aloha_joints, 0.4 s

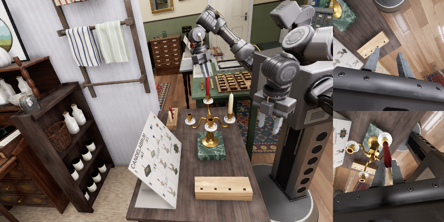R joints 146 35 -111 117 -66 55 62, 387 -190 415, -14 21 -97, -89 -46 2, 16. L joints 153 42 -116 137 -66 44 -152, 339 259 361, -1 -3 -100, -40 92 -2, 41. Torso joints 657. Base. Camera 718 703 780, -8 -86 -51, -97 18 -15
[2.677, 0.728, -2.032, 2.399, -1.150, 0.775, -2.647, 0.37, 2.548, 0.619, -1.939, 2.041, -1.146, 0.961, 1.080, 0.14, 0.657, 0.000, 0.000, 0.000]

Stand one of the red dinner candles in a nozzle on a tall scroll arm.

[2.677, 0.729, -2.032, 2.399, -1.150, 0.775, -2.646, 0.37, 2.531, 0.628, -1.933, 2.063, -1.135, 0.939, 1.097, 0.08, 0.657, 0.000, 0.000, 0.000]
